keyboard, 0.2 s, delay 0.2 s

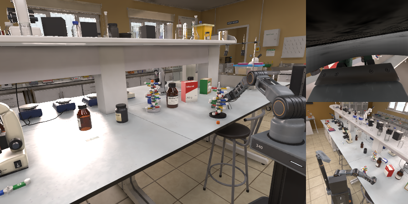R 501 444 1459, -83 50 23, -27 0 -96, 29. Base. Camera 1369, -1 26 97, 100 5 0

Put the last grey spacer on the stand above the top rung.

> r10 e1 x29
